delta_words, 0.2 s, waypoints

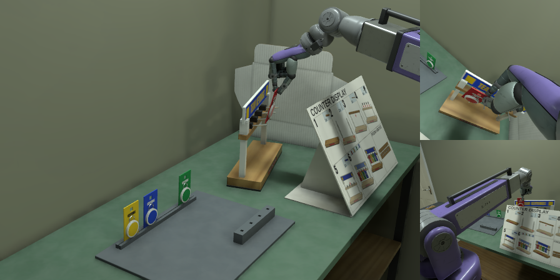R 195 416 1468, -12 99 -1, -90 -10 42, 0, tips 16 42 123, 17 54 121, 6 34 77, -8 29 69, -17 31 61. Base. Camera 697, 1 36 93, 100 -2 0

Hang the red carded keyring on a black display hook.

R right 4 down 56 away 7 tipaway 0t501508497i501495499m500499498r500500499l501500501 B500500500
